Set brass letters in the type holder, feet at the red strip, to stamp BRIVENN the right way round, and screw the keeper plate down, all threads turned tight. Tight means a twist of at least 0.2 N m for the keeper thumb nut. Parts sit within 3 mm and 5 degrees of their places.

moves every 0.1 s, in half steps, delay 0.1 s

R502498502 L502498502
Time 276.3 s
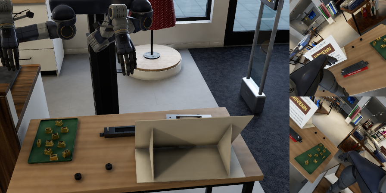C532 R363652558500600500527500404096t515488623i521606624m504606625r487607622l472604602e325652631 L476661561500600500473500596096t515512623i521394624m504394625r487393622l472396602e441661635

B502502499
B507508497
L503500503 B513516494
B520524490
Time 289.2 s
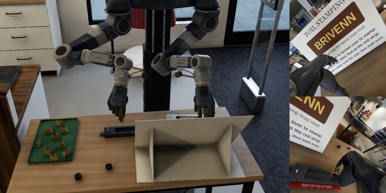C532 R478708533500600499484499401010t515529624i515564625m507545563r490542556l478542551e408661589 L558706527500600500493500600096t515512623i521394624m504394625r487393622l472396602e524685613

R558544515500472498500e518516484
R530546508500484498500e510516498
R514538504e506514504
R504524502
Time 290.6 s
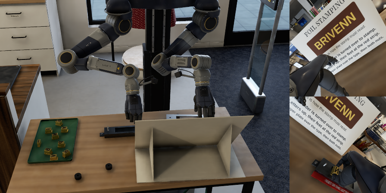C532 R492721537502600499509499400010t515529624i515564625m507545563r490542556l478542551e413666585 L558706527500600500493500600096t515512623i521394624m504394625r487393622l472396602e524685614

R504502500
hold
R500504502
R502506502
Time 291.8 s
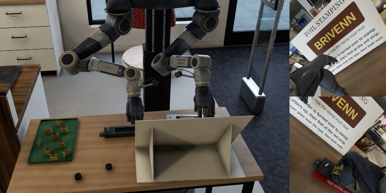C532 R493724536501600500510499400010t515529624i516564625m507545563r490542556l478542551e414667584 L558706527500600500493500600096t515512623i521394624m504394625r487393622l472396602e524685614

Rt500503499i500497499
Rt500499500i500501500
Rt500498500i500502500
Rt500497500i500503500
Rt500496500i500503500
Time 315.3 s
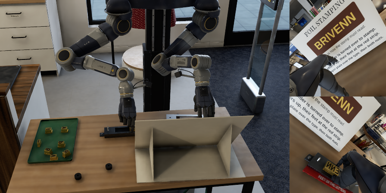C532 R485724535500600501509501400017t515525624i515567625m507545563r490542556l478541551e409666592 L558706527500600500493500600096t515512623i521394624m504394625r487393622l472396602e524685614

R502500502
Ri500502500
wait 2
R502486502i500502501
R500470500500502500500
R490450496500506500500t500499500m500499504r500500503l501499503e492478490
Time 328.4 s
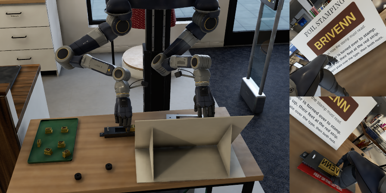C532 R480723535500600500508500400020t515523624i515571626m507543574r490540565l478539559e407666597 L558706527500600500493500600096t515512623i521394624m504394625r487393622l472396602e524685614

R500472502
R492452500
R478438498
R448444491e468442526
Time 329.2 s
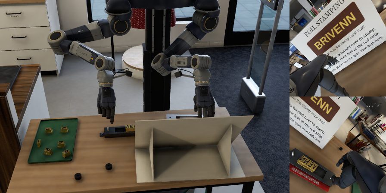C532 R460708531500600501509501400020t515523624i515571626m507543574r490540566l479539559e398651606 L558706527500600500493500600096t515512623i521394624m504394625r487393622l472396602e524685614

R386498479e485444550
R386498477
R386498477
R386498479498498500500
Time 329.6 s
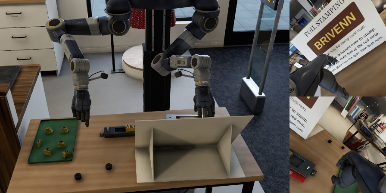C532 R434708525500600501509501400020t515523624i515571626m507543574r490540566l479539559e395639618 L558706527500600500493500600096t515512623i521394624m504394625r487393622l472396602e524685614

R386498479
R386498479
R388500479e502522492
R388504479e502524480
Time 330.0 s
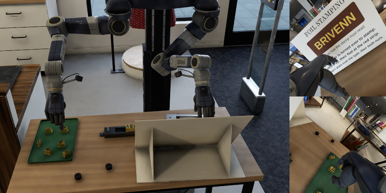C532 R408708520501600500510500401020t515523624i515571626m507543574r490540566l479539559e395638621 L558705527500600500493500600096t515512623i521394624m504394625r487393622l472396602e524685614

R394512479
R418530485500498502500
R444544491
R470544496
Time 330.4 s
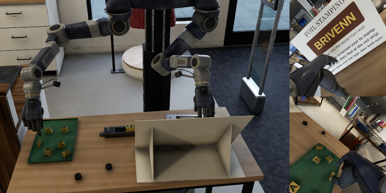C532 R387713515501600500511500401020t515523624i515571626m507543574r490540566l479539559e396645616 L558706527500600500493500600096t515512623i521394624m504394625r487393622l472396602e524685614

R488538500
R498524502
R500510502
hold
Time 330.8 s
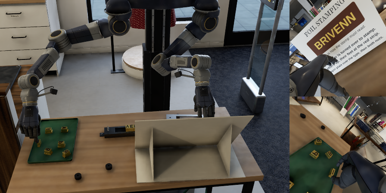C532 R384720515500600500511500401020t515523624i515571626m507543574r490540566l479539559e398652614 L558706527500600500493500600096t515512623i521394624m504394625r487393622l472396602e524685614

hold
hold
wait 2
R504512504e500502494
R504526504
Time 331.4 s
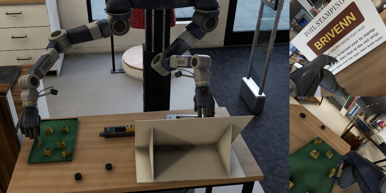C532 R384721515500600500511500401020t515523624i515571626m507543574r490540566l479539559e398652613 L558706527500600500493500600096t515512623i521394624m504394625r487393622l472396602e524685614

R502526502500502500500
R502520502
R502510502
R502502502
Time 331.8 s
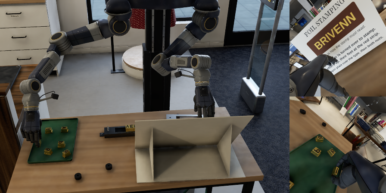C532 R384727515500600500510500401020t515523624i515571626m507543574r490540566l479539559e399654613 L558706527500600500493500600096t515512623i521394624m504394625r487393622l472396602e524685614

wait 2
Rt500505500i500494500
hold
Ri500494500
Rt500504500i500494500
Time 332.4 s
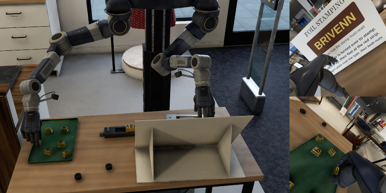C532 R384727515500600500510500401014t515526624i515567626m507543574r490540566l479539559e399655613 L558706527500600500493500600096t515512623i521394624m504394625r487393622l472396602e524685614

Rt500504500
Rt500502500i500495499
Rt500507498i501491497m500500498r500500499l500500499
Rt501513496i502486495m500500497r500500497l501500497
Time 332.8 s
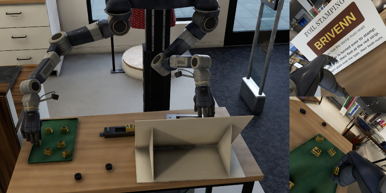C532 R384727515500600500510500401012t515527625i515564626m507543574r490540566l479539559e399655613 L558706527500600500493500600096t515512623i521394624m504394625r487393622l472396602e524685614

Rt501515495i502486495m500500497
Rt501516496i502485496m500500497r500500497
Rm500500497r500500497l500500498
Rm500500497l500500498
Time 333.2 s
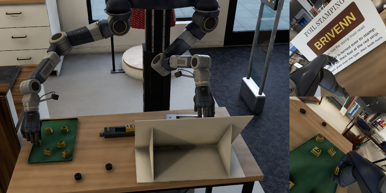C532 R384727515500600500510500401010t515528624i515563625m507544571r490540563l479539557e399655613 L558706527500600500493500600096t515512623i521394624m504394625r487393622l472396602e524685614

Rm500500497r500500497l500500498
R502492502m500500497r500500497l500501498
R502480502
R504460502i503485495m500500497r500501498l500501498
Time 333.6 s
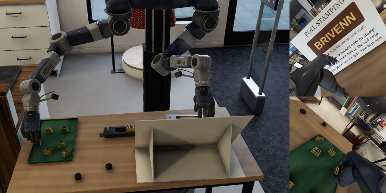C532 R384727515500600500510500401010t515528624i515563626m507544568r491540560l479540554e399654613 L558706527500600500493500600096t515512623i521394624m504394625r487393622l472396602e524685614

R510438504e490464512
R526428508e488454520
R554434515m500501498r499501499l500501499e488450522
R582452519e492454526
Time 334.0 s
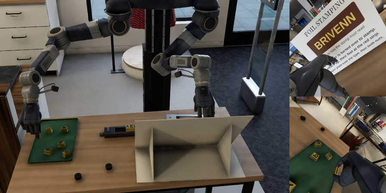C532 R385717515500600500510500401010t515528624i516563626m507544564r491541557l479541552e397647616 L558706527500600500493500600096t515512623i521394624m504394625r487393622l472396602e524685614

R602470521e494458520
R614486525t502515496r500501499e496462516
R618496527e498470504
R618498525e498476496
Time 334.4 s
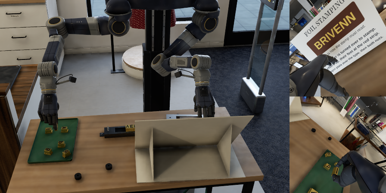C532 R404708519499600500510500401011t515528624i516562626m507545563r490542557l478542551e395637621 L558706527500600500493500600096t515512623i521394624m504394625r487393622l472396602e523685613

R620498525500502498500
R620498525
R620498527
R620498527
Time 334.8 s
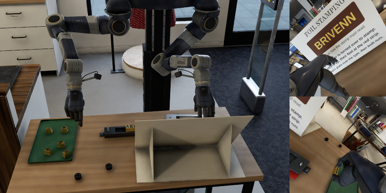C532 R430708525500600500510500400011t515528624i516562626m507545563r490542556l478542551e395636619 L558706527500600500493500600096t515512623i521394624m504394625r487393622l472396602e524685614

R618498525e511546448
R616502523e517548434
R612510525e525552426
R594524523
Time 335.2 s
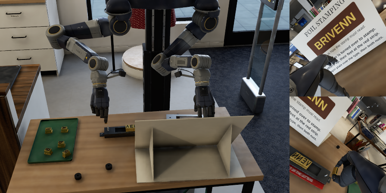C532 R456708530500600500509500400011t515528624i516562626m507545563r490542556l478542551e397646608 L558705527500600500493500600096t515512623i521394624m504394625r487393622l472396602e524685614

R568538517
R540544510
R518542506
R508530504t503515496i501486495r500501500
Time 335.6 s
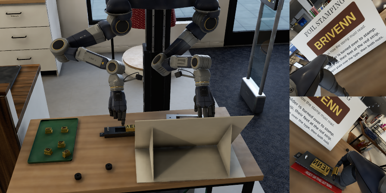C532 R475716534500600500509500400011t515528624i516562626m507545563r490542556l478542551e403658598 L558706527500600500493500600096t515512623i521394624m504394625r487393622l472396602e524685614

R502516502
R500506502500502500500
R502502502
hold
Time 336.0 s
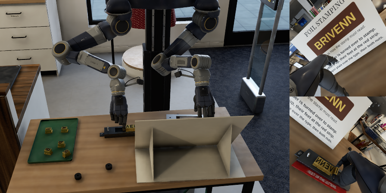C532 R475720534500600500509500400011t516528624i515562626m507545563r490543556l478542551e404661599 L558705527500600500493500600096t515512623i521394624m504394625r487393622l472396602e524685614

hold
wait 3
Rt500516495
hold
hold
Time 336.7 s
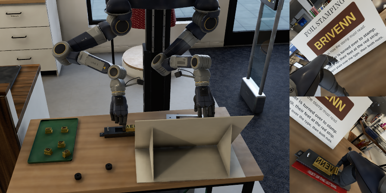C532 R476721534500600500509500400011t516528624i515563626m507545563r490543556l478542551e404662599 L558706527500600500493500600096t515512623i521394624m504394625r487393622l472396602e524685614

R502488502e498488490
R502474500500500502500
R502458490500500504500
R504448474498500508500
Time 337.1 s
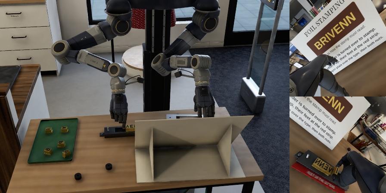C532 R475717534499600500508500400011t516529624i515563626m507545563r490543556l478542551e404660597 L558706527500600500493500600096t515512623i521394624m504394625r487393622l472396602e524685614

R505454446496500518500
R509472424496500524500e537472406
R511504420496500526500e543482413
R509534430496500522500e545502435
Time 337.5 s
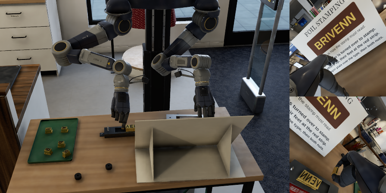C532 R476709523488599498509499400011t516529624i515563626m507545563r490543556l478542551e408654583 L558705527500600500493500600096t515512623i521394624m504394625r487393622l472396602e524685614

R505552456496500516500e536520462
R500558478e524526484
R500550494498500504500e514524496
R502536500e510520500
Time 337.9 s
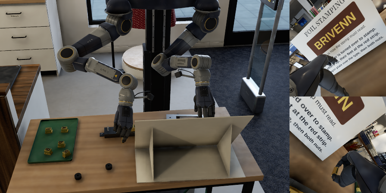C532 R476721511476597496509499400011t516529624i515563626m507545563r490543556l478542551e416657573 L558706527500600500493500600096t515512623i521394624m504394625r487393622l472396602e524685614

R502522502t500514496i502484495e504512502
R502510502e502506502
R502502502e500502502
hold
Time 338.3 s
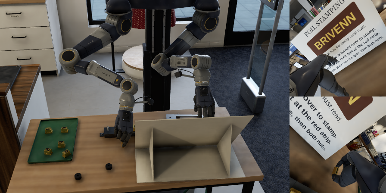C532 R476725511475597496509498400011t515528624i515563626m507545563r490543556l478542551e417659574 L558705527500600500493500600096t515512623i521394624m504394625r487393622l472396602e524685614

hold
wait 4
R502504502
R502512502
R502514502
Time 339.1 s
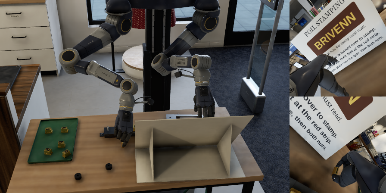C532 R476725511475597496509498400011t515528624i515563626m507545563r490543556l478542551e417660574 L558706527500600500493500600096t515512623i521394624m504394625r487393622l472396602e524685614

R500510502498500498500
hold
hold
hold
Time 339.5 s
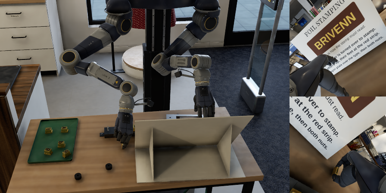C532 R476728511476597495509497400011t515528624i515563626m507545563r490543556l478542551e417661575 L558705527500600500493500600096t515512623i521394624m504394625r487393622l472396602e524685614

R502498502
hold
hold
hold
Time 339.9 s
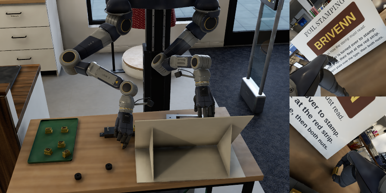C532 R476728511476597495509497400011t515528624i515563626m507545563r490543556l478542551e417661575 L558706527500600500493500600096t515512623i521394624m504394625r487393622l472396602e524685614

Rt501512497i502487496
Rt501505499i501494499
Rt500499500i500501500
Rt500498500i500502500
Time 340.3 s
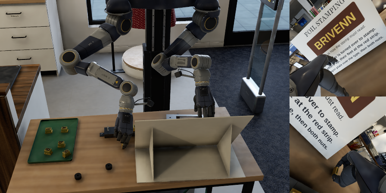C532 R476728511476597495509497400011t515528624i515563626m507545563r490543556l478542551e417661575 L558706527500600500493500600096t515512623i521394624m504394625r487393622l472396602e524685614

Rt500497500i500503500
Rt500496500i500503500
Rt500492500i500509499m500499504r500498503l500498502
Rt500495500m499499506r500497504l501498503
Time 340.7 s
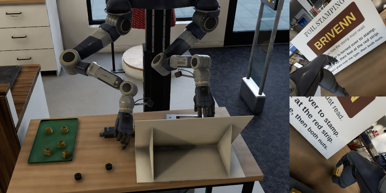C532 R476728511476597496509497400017t515524624i515567626m507545563r490543556l478542551e417661575 L558706527500600500493500600096t515512623i521394624m504394625r487393622l472396602e524685614

Rm499500507r500498506l501498506
Ri500502500m499500506
Rm500500505r500500503
Rr500500502l500500502
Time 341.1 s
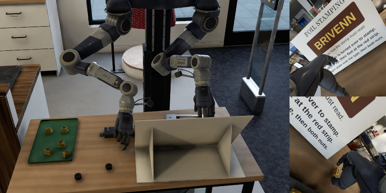C532 R476728511476597495509497400025t514520624i515575625m506544571r490540562l479539557e417661575 L558706527500600500493500600096t515512623i521394624m504394625r487393622l472396602e524685614

Rm500500502r500500502l500500502
Ri500499500r500500502
Rm500500501r500500502
Rt501502500i500498500
R502492502t501503500i500498500
R502482502t501501500i500499500
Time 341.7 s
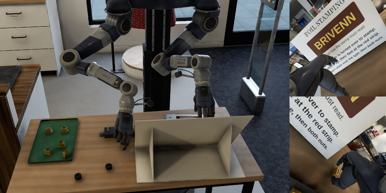C532 R476728511476597496509498400023t515521624i515574625m506543574r490540566l479539559e417661575 L558706527500600500493500600096t515512623i521394624m504394625r487393622l472396602e524685614

R500460502t500502500i500497500
R500436502t501507499i501492499m500500498r500500498l500500499
R498436504504500486500t499500500i500499500m500500501r499500500l500500501e478470510
R494452502506500472500t500505499i500495499m500500499r500500499l500500499e464478534
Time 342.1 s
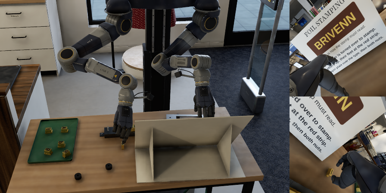C532 R476718511478597496509498400016t516525624i516569625m506543573r490540565l479539559e416658574 L558706527500600500493500600096t515512623i521394624m504394625r487393622l472396602e524685614

R492484502506498470500t499497501i499503501m500500501r500500501l500500501
R494518502504498474500
R498536502502500484500
R502536502t500499500
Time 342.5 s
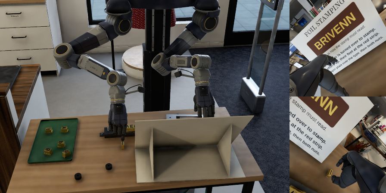C532 R475716511497600500509500400018t515524624i515570626m506543574r490540566l478539560e410657583 L558705527500600500493500600096t515512623i521394624m504394625r487393622l472396602e524685614

R504526502500500498500
R502512502
R500504502
hold
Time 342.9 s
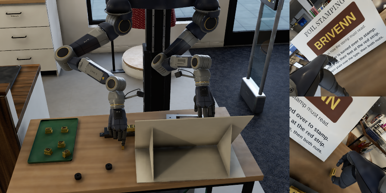C532 R475722511500600500509500400020t515523624i515571626m506543574r490540566l478539560e410661585 L558706527500600500493500600096t515512623i521394624m504394625r487393622l472396602e524685614

hold
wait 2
R502510502
R500522500
R500524500e504506498
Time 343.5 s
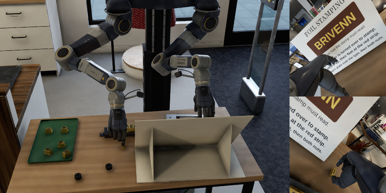C532 R475723511500600500509500400020t515523624i515571626m506543574r490540566l478539560e410662585 L558706527500600500493500600096t515512623i521394624m504394625r487393622l472396602e524685614

R502518502
R502508502
hold
hold
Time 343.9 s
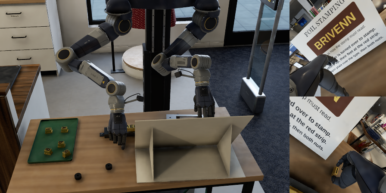C532 R475727511500600500509500400020t515523624i515571626m506543574r490540566l478539560e411663585 L558706527500600500493500600096t515512623i521394624m504394625r487393622l472396602e524685614

Rt500505500i500493500
hold
Rt500505500i500493500
Rt500505500i500493500
Rt501500500i500497499
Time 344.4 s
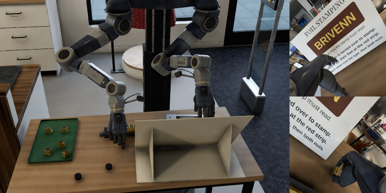C532 R475727511500600500509500400013t515527624i515566626m506543574r490540566l478539560e411663585 L558706527500600500493500600096t515512623i521394624m504394625r487393622l472396602e524685614

Rt500505499i501492498l501500499
Rt501511497i502488496m500500497r500500497l501500497
Rt501516495i502485495
Rm500500497r500500497l501500497
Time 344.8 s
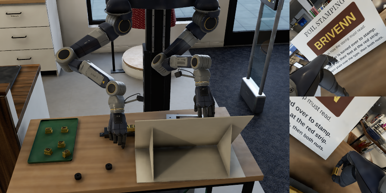C532 R475727511500600500509500400011t515527625i515563626m506543573r490540565l479539559e411663585 L558706527500600500493500600096t515512623i521394624m504394625r487393622l472396602e524685614

Rt501516495i502485495m500500497r500500497l501500497
Rt501515496m500500497
Rm500500497r500500497l500500498
Rm500500497r500500497l500500498
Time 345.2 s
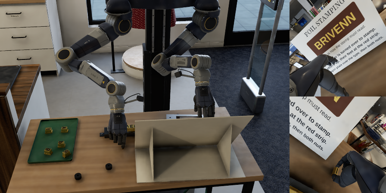C532 R475727511500600500509500400010t515528624i515563626m506544570r490540561l479539555e411663585 L558706527500600500493500600096t515512623i521394624m504394625r487393622l472396602e524685614

R502492502
R502482502m500500497r500501498l500501498
R502464504
R500442506m500500497r500501498
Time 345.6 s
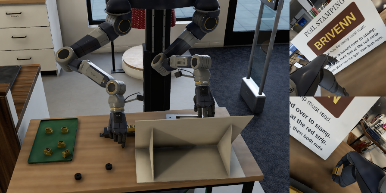C532 R475726511500600500509500400010t515528624i515563626m507544566r490540558l479540553e411662585 L558706527500600500493500600096t515512623i521394624m504394625r487393622l472396602e524685614

R502430520e484464500
R501430546m500501498r499501499l500501499e480464512
R503450570e478482530
R503480588e481500544
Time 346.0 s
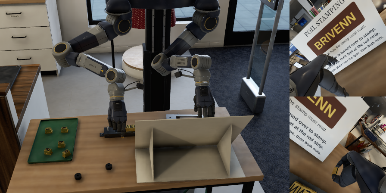C532 R475712516500600500509500400011t515528624i515563626m507544563r490541557l479541552e407656586 L558706527500600500493500600096t515512623i521394624m504394625r487393622l472396602e524685614

R503510584r500502499e485514548
R503534562e496524540
R504544536e502526528
R504540516e506520514
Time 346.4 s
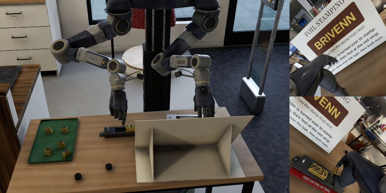C532 R475713532500600500509500400011t515528624i515563626m507545563r490543556l478541551e404658596 L558705527500600500493500600096t515512623i521394624m504394625r487393622l472396602e524685614

R502530506e504514508
R500516504e504506502
hold
R502500502
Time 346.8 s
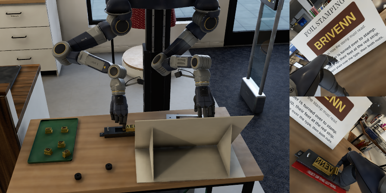C532 R476720534500600500509500400011t515528624i515563626m507545563r490543556l478541551e404662599 L558706527500600500493500600096t515512623i521394624m504394625r487393622l472396602e524685614

hold
hold
R502498502500502502500
hold
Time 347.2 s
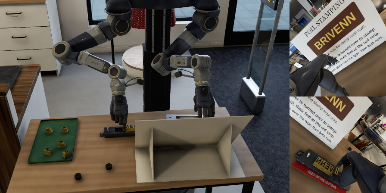C532 R476720534500600500509500400011t515528624i515563626m507545563r490543556l478541551e404662599 L558706527500600500493500600096t515512623i521394624m504394625r487393622l472396602e524685614

R502498502500500500500
hold
hold
hold
R504500502498500500500
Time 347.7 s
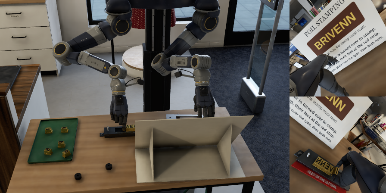C532 R476720534499600500508501400011t515528624i515563626m507545563r490543556l478541551e404662599 L558706527500600500493500600096t515512623i521394624m504394625r487393622l472396602e524685614

R506502502
R504504504
R502506502
R502506502
